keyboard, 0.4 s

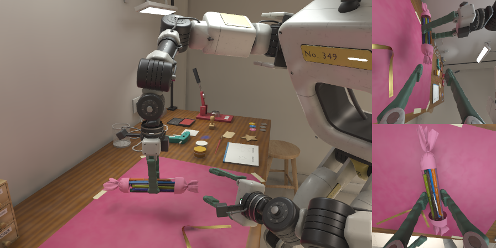R -85 452 717, 2 100 0, 1 0 100, 34. L 85 416 658, -50 22 84, 19 -92 35, 63. Camera 1296, 1 34 94, 100 -2 0

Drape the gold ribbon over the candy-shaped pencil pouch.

R> a16 f49 w7 e1 x3 L> d7 f14 s1 k21 e20 j6
